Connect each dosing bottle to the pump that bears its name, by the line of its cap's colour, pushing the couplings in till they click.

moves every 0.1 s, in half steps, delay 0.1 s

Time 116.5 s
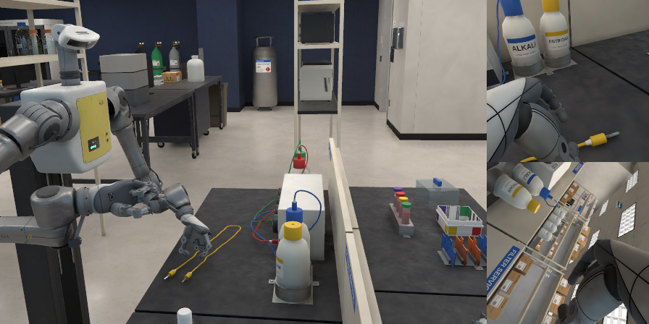C515 R446592496589502454546490588018t516526622i517575623m507547580r489544571e306601512 L450681609485587452405500530019t516474622i518425624m507453580r489456572e391652718

hold
hold
L494518490499502502500t500496500i500503500
L491538479497506501500t501495500i500505500
L488546473497506501500t501495500
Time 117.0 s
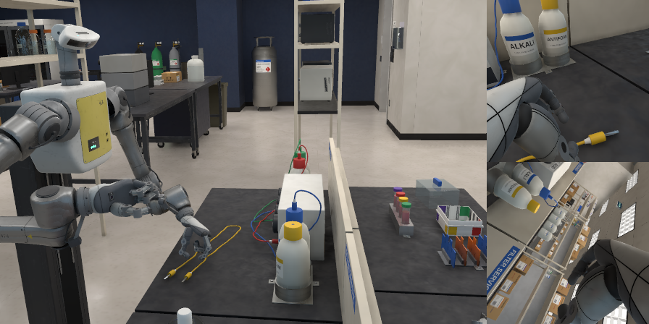C515 R446592496589502454546490588018t516526622i517575623m507547580r489544571e306601512 L449685607483586452405500532014t516471622i518427624m507453580r489456572e391652717

L488546473498506499500t500498499i500502499r500500499
L489538478t500494499i501506498m500500498r500500498
L492526486t500499500i500501500m500499500r500501500
L494512494t500496499i501504499m500500499r500500499e501500494
L497504501t500502501i500499501m500500502r500500501
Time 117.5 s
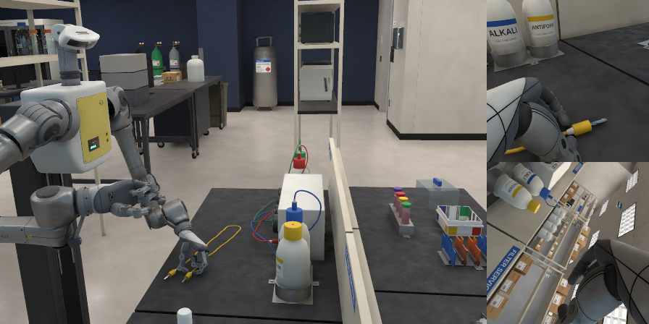C515 R446592496589502454546490588018t516526622i517575623m507547580r489544571e306601512 L447693602482586452406500535008t517466621i518431623m507453579r489457571e389653713

Lm500500501
Lt499503501
Lt500500501i500500501
Lt500497501i500504501
L501500503
L501502503t501496500i500505500
Lt501495500i501505500
